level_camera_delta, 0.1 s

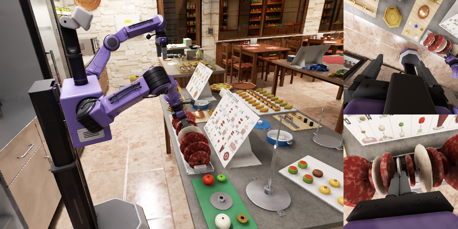R 51 577 1075, 34 94 5, 14 0 -99, 6. L -81 236 1466, 0 100 0, 39 0 -92, 94. Base. Camera 693, -2 42 91, 100 6 0

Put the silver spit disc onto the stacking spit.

R504435500500500500494 L499500500 B500500500
